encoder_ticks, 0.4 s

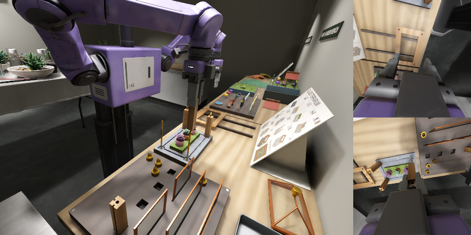R joints 135 33 60 96 -22 -103 82, 492 -135 229, 0 0 -100, 2 -100 0, 21. L joints 166 48 31 123 -22 -93 -16, 393 234 206, 0 0 -100, -100 -2 0, 67. Torso joints 747. Base. Camera 689 -560 392, -47 77 -43, 84 54 7
3581,2421,2730,3135,1801,880,2981,21,3937,2599,2398,3449,1795,993,1866,67,747,0,0,2048

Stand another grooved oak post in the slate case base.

3573,2423,2726,3144,1784,897,2978,0,3937,2599,2397,3449,1795,993,1866,67,747,0,0,2048
